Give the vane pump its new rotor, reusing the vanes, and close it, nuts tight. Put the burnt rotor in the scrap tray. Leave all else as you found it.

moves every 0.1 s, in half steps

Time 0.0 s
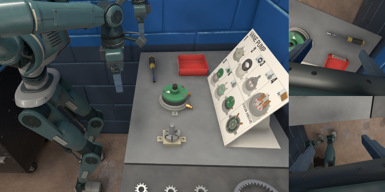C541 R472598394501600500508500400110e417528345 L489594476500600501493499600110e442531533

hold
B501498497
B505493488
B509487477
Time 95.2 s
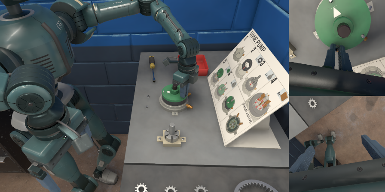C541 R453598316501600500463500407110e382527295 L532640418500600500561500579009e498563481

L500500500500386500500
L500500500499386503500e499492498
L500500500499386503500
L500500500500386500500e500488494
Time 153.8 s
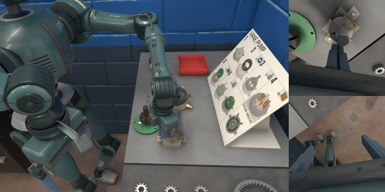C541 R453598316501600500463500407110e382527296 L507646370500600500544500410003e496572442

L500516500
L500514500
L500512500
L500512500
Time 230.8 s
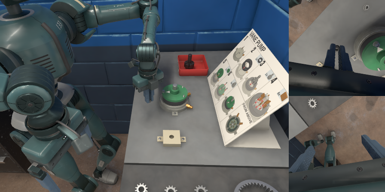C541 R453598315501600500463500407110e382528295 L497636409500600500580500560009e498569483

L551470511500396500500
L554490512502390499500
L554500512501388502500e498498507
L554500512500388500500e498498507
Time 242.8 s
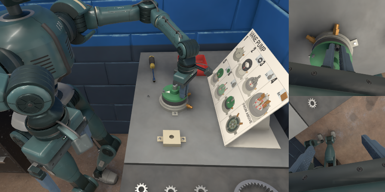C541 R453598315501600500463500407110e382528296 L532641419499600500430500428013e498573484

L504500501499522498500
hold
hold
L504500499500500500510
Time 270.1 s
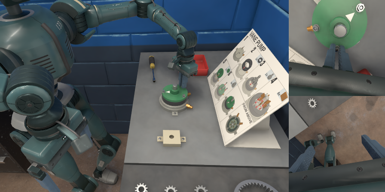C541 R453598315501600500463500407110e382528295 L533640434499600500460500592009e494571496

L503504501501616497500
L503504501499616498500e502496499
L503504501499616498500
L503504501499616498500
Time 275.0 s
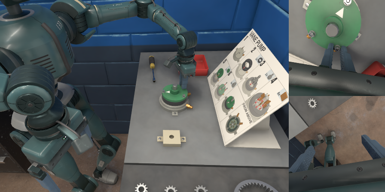C541 R453598315501600500463500407110e382528295 L533640434500600500466500594017e494572496

L500500500500386500500e501496502
L500500500501386502500
L499500498499394503483
L500500500500434500500
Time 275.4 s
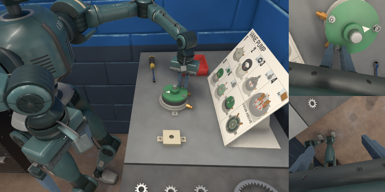C541 R453598315501600500463500407110e382528295 L533640433500600500407500536015e494572496

L501500502500478500500
hold
L500500500500508500500
L500500500499548498500
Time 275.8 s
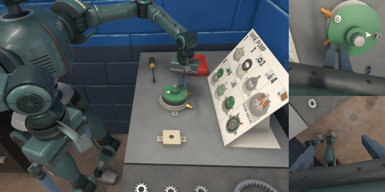C541 R453598315501600500463500407110e382528295 L533640434500600500404500529009e494572496

L500500500499592498500e502494499
L502500499499612498500
L502500499501614497500
L502500499501614497500
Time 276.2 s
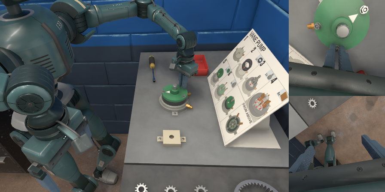C541 R453598316501600500463500407110e382528295 L533640434500600500452500588009e494572496

L502500499499614498500e501494502
L502500499499614498500
L502500499499614498500
L502500499499614498500
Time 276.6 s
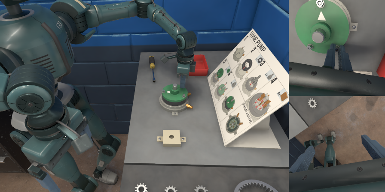C541 R453598316501600500463500407110e382528295 L533640434500600500537500593009e494572496

L502500499499614498500e502496499
L502500499499614498500
L502500499501614497500
L501500497499614498500
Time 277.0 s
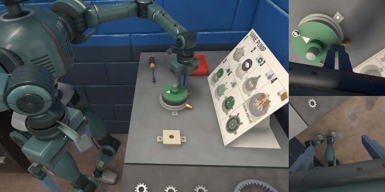C541 R453598316501600500463500407110e382528295 L533640434500600500595500532009e494572496

L501500497499614498500e499498503
L501500497499614498500
L501500497499614498500
L501500497499616498500e499498503
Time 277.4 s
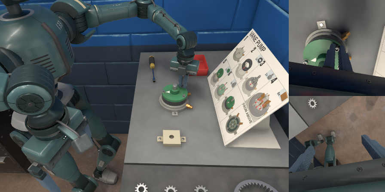C541 R453598316501600499463500407110e382528295 L533640434500600500586500448009e494572496

L499500498499616498500
L499500498499614498500
L499500498499614498500
L499500498499614498500e502496499
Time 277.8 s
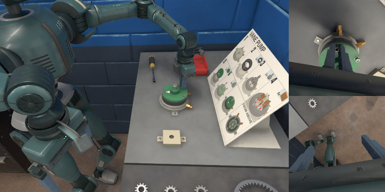C541 R453598316501600500463500407110e382528295 L533640434500600500515500401009e494572496

L500500500499614498500
L500500500500614500500
L500500500500606500500
L500500500499566498500e502494499
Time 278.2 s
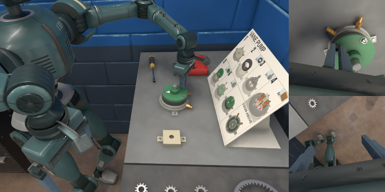C541 R453598315501600500463500407110e382528295 L533640434500600500436500423009e494573496

L500500500500524500500
L500500500500504500500
hold
L500500500500500500510
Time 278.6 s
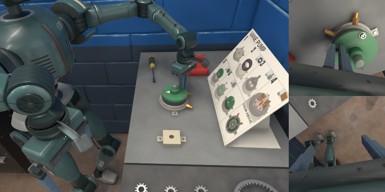C541 R453598315501600500463500407110e382528295 L533640434500600500428500430009e494571496

L500500500500500500508
hold
hold
L500500500500492500500
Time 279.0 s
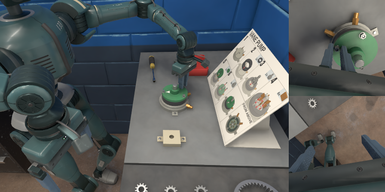C541 R453598315501600500463500407110e382528295 L533640434500600500428500430017e494571496

L500500500500450500500
L500500500500408500500
L500500500501390502500
L500500500499386503500e499498503
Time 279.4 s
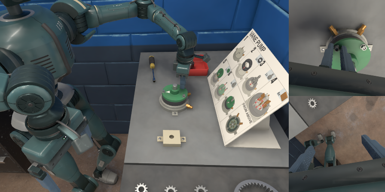C541 R453598316501600500463500407110e382528295 L533640434500600500478500402017e494572496

L500500500498386501500
L500500500500386500500
L500500500501386502500e500498500
L500500500501386502500
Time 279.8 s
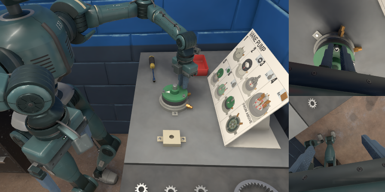C541 R453598316501600500463500407110e382528295 L533641434500600500561500421017e494572496

L500500500501386502500
L500500500501386502500e500498500
L500500500500386500500
L500500500500386500500
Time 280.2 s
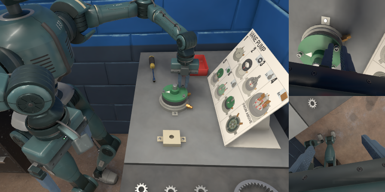C541 R453598315501600500463500407110e382527295 L533640434500600500600500495017e494572496

L500500500499386503500e502496499
L500500500499386503500
L500498500500386500500
L500500500501386502500
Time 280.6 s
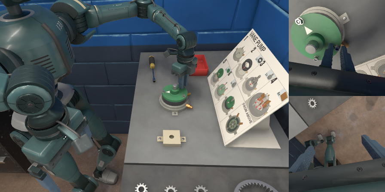C541 R453598315501600500463500407110e382528295 L533640434500600500568500573017e494572496

L500500500501386502500e500496500
L500500500501386502500
L500500500500386500500
L500502500500384500500e501496502
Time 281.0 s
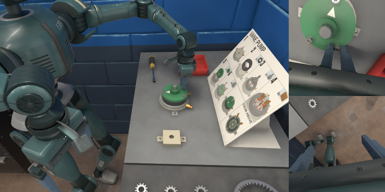C541 R453598315501600500463500407110e382528295 L533640434500600500487500599017e494572496

L500500500498386501500
L499498498498386501500
L500500500501386502500
L500500500501394502483e500498500
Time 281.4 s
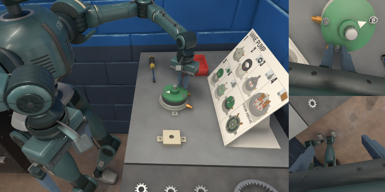C541 R453598316501600500463500407110e382528295 L533640434500600500416500554017e494572496

L500500500500434500500
L500500500500478500500
hold
L500500500500508500500
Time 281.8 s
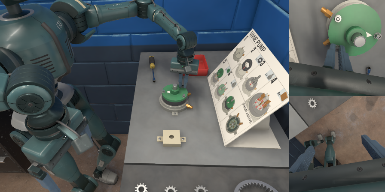C541 R453598315501600500463500407110e382527295 L533640434500600500404500527009e494572496

L500500500499548498500
L500500500499592498500
L502500499499610498500e502496499
L502500499500614500500
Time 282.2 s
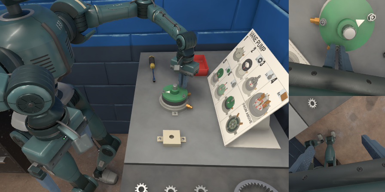C541 R453598316501600500463500407110e382528295 L533640434500600500434500575009e494572496

L502500499499614498500
L502500499499614498500
L502500499499614498500e502494499
L502500499499614498500
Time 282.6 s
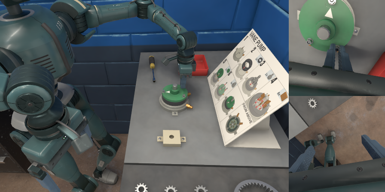C541 R453598316501600500463500407110e382528295 L533640434500600500515500599009e494572496

L502500499499614498500
L502500499499614498500
L502500499499614498500e502496499
L502500499499614498500
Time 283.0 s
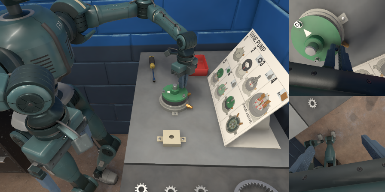C541 R453598316501600500463500407110e382528295 L533641434499600500585500552009e494572496

L502500499499614498500
L502500499499614498500
L502500499499614498500e499498503
L502500499499614498500
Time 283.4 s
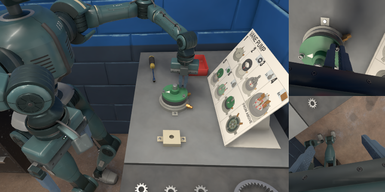C541 R453598316501600500463500407110e382528295 L533641434499600500595501468009e494572496

L502500499499616498500
L502500499499614496500e501496502
L500500500499614496500
L500500500499614498500
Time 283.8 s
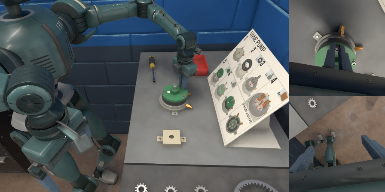C541 R453598315501600500463500407110e382528295 L533641434500600500537500407009e494572496

L500500500499616498500
L500500500499614498500e499498503
L500500500499614498500
L500500500500606500500
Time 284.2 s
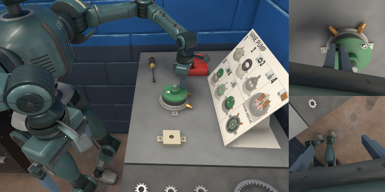C541 R453598315501600500463500407110e382527295 L533641434500600500452500412009e494572496

L500500500500566500500
hold
L500500500500504500500
hold
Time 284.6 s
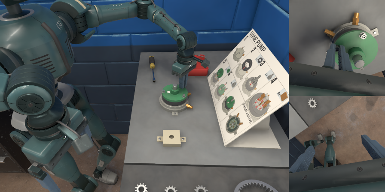C541 R453598315501600500463500407110e382527295 L533641434500600500428500430009e494573496

hold
L500500500500500500510
L500500500500500500508
hold
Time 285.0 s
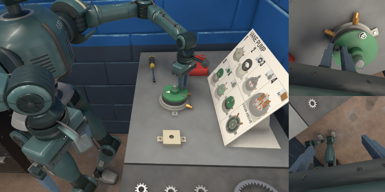C541 R453598315501600500463500407110e382527295 L533641434500600500428500430017e494573496

hold
L500500500500492500500
L500500500500450500500e502492499
L500500500500408500500
